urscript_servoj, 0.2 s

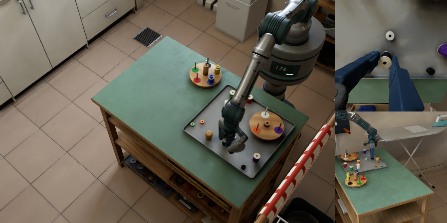R joints 18 62 69 0 49 25, 681 -218 858, -1 0 -100, 68 73 -1, 29. Torso joints 247. Base. Camera 1568 -211 2331, -55 -18 -81, -26 96 -4
servoj([0.3223, 1.0836, 1.2120, -0.0048, 0.8481, 0.4289])
rq_move(173)
set_torso([0.247])
set_base([0.000, 0.000, 0.0000])

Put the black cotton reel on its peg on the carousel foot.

servoj([0.3242, 1.0724, 1.2232, -0.0048, 0.8480, 0.4272])
rq_move(200)
